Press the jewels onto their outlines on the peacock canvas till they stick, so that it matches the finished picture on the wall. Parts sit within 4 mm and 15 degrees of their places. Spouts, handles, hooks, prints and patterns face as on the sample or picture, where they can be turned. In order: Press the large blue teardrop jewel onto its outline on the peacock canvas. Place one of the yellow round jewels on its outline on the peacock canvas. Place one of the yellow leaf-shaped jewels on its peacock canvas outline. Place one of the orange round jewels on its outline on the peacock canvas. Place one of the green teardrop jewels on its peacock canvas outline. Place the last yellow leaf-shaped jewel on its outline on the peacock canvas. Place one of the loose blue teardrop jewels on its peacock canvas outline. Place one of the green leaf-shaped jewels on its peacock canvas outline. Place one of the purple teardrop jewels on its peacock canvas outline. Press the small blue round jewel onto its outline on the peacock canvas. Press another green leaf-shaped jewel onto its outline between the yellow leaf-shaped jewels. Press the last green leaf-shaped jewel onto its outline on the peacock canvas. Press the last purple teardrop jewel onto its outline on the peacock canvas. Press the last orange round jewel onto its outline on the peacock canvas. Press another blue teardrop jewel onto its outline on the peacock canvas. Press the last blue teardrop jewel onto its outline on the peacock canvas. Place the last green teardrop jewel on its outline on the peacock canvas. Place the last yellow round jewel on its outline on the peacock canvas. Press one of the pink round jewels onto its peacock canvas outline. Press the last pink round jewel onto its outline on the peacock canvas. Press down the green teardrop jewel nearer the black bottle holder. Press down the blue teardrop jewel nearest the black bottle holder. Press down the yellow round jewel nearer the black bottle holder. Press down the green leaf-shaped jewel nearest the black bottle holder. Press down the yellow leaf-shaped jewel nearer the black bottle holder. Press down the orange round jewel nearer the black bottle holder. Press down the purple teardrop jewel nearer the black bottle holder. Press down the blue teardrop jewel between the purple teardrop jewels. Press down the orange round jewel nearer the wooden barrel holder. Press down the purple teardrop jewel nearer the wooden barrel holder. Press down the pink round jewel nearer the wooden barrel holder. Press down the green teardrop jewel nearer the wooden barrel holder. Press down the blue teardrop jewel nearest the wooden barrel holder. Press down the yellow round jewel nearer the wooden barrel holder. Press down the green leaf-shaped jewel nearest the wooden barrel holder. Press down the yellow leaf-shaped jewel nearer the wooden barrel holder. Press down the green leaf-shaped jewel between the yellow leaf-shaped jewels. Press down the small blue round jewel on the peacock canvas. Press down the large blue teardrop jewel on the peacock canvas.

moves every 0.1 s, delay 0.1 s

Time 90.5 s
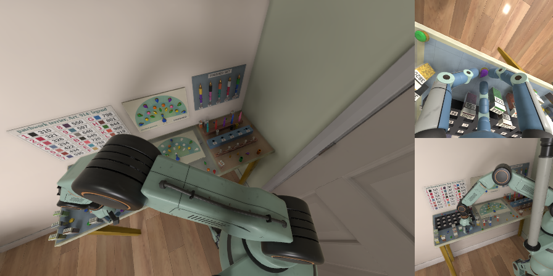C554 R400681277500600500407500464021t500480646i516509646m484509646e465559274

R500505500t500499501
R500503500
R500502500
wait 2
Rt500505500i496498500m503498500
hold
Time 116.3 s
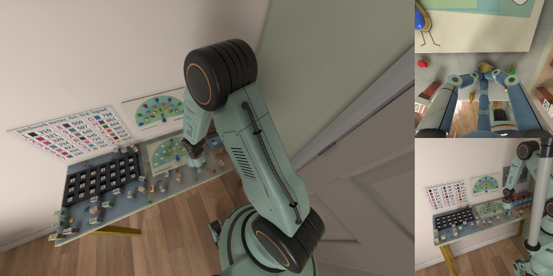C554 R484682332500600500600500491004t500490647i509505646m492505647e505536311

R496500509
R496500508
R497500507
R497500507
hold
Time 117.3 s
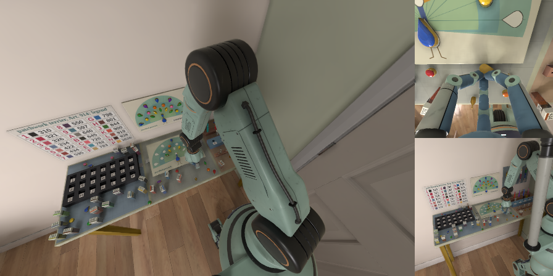C554 R482679338500600500600500491004t500490646i507507647m492505647e506536312

R497493508t500499500i502498500
R496495509i503497500
R496497509
R496498509i500499500
R496499509t500501500i499501500
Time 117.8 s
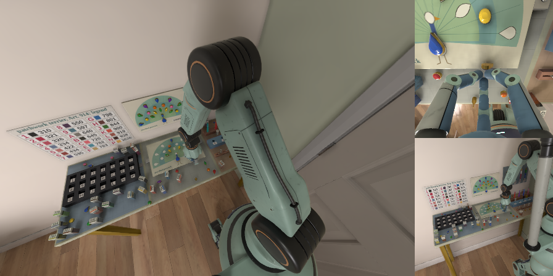C554 R480676342500600500600500491005t500489646i510504647m492505647e507535312

R496500509
R496501509
R496501509
R496499508
R497497506
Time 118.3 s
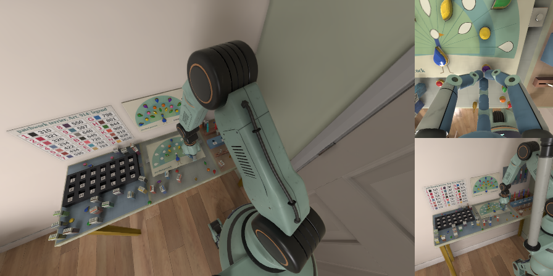C554 R478677347500600500600500491004t500490646i509505647m492505647e506537313

R498495504
R499495502
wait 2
R500500500
hold
R500499500t500494500i505503500m495503500
R500495500t500488500i510506500m490506500
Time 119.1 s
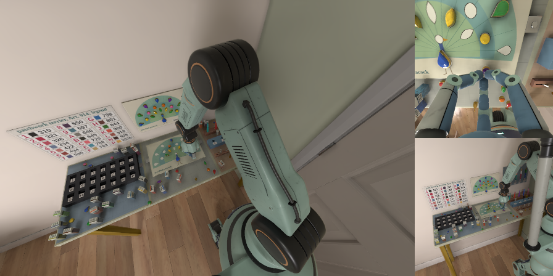C554 R477675348500600500600500491004t500490646i509505647m491505647e507537313

R500491500i509505500
R501488498
R502489496
R502494495
R502498495
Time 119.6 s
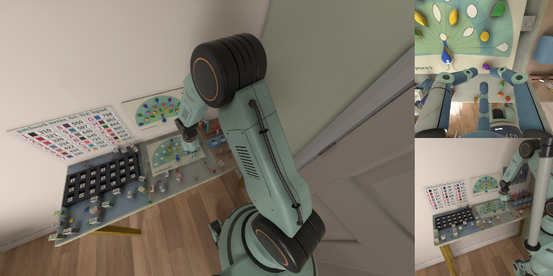C554 R478670346500600500600500491026t500478646i518510647m482511647e509533310

hold
R500501499
hold
hold
hold
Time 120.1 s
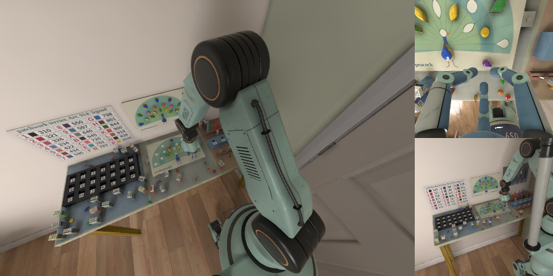C554 R478670346500600500600500491027t500478646i518511647m482511647e509533310

R500500500500496500500
R500499500500490500500
R500499501500481500500
R500500502500472500500
R500500502500464500500
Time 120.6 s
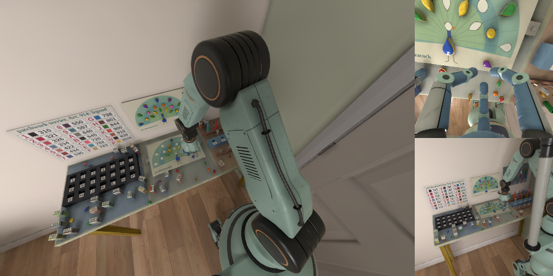C554 R478670346500600500598500519027t500478646i518511647m482511647e509533310

R500500502500459500500
R501500502500457500500
R501500502500457500500
R500500502500456500500
R500501502500458500500
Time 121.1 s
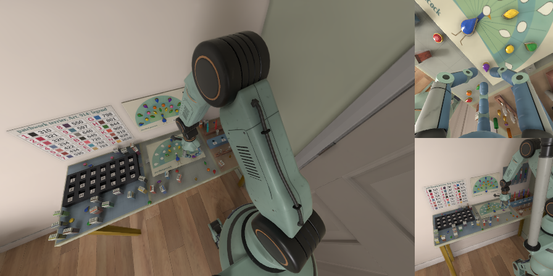C554 R478670347500600500554500584027t500478646i519511647m482511647e509533310

R500503502500458500500
R500505502500458500500
R500508502500463500500
R499511502500469500500
R499515501500479500500
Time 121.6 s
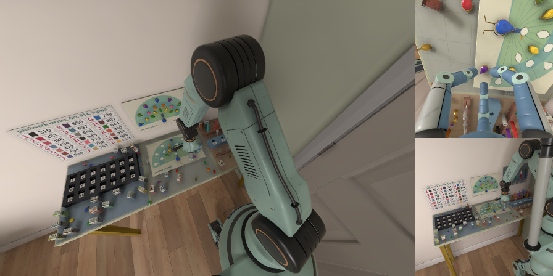C554 R478673348500600500485500599027t500478646i519511647m482511647e508536313

R500518501500488500500
R501515500500494500500
R500509500
R500505500
R500504500
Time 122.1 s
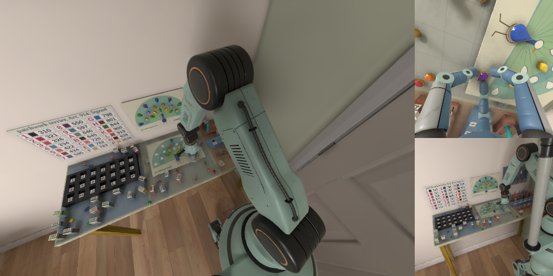C554 R478680348500600500473500596027t500478646i518510647m482511647e505540316

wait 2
Rt500505500i496498500m504498500
R500501500
Rt500505500i496498500
Rt500505500i496498500m504498500
Rt500501499i498499499m502499499
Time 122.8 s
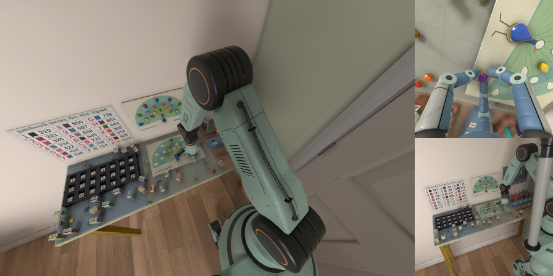C554 R478680348500600500473500596017t500484647i515508646m485509646e505540316

Rt500502499i497498499m503498499
Rt500502499i497498499m504498499
Ri497499499m503498499
hold
hold
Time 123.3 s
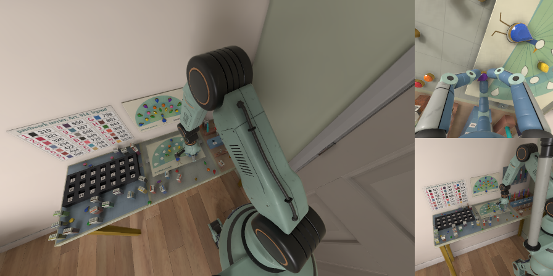C554 R478680348500600500473500596015t500485646i513507646m486508646e505540316

hold
R500502500
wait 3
R500501500
R500499500
R500498500
R500497500
R500497500
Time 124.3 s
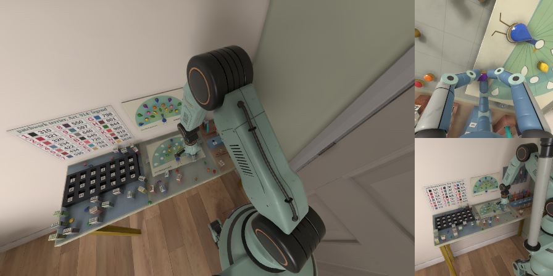C554 R478679348500600500473500596015t500485646i513508646m486508646e506540316

R500497500
hold
hold
hold
R500495500
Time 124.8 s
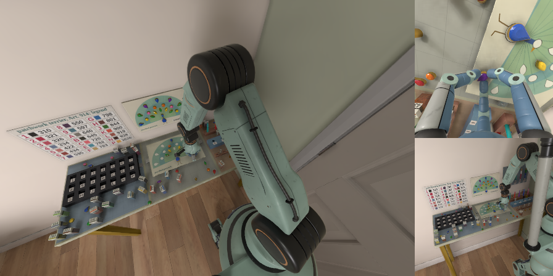C554 R478679348500600500473500596015t500485646i513508646m486508646e506539315

R498490500
R491489503500502500500
R482491507500505500500
R470494512500508500500
R460496516500511500500
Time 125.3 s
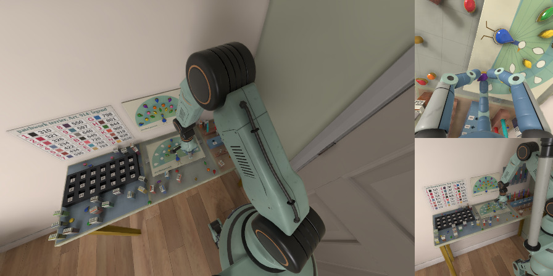C554 R470674351500600500480500598015t500485646i513508646m486508646e504539314

R455498518500513500500
R454499518500513500500
R453499519500513500500i499498499m503497499
R454500519501512501500
R456501517501512501500
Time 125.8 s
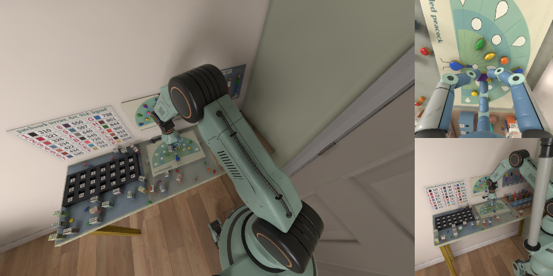C554 R445673361500600500505500600015t500485646i514507646m486508646e492552316

R460502516500511501500
R467503513500509501500
R475504510501507500500
R485505506501504500500
R493506503
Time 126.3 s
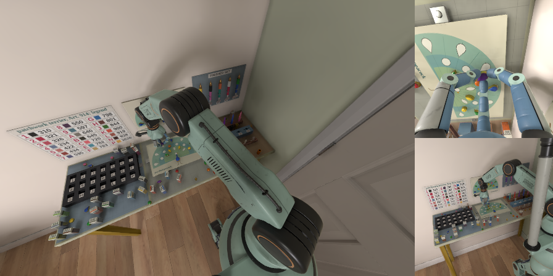C554 R429675367501600500520500598015t500485646i514507646m486507647e485566318

R498503501500501501500
hold
R500500501
hold
hold
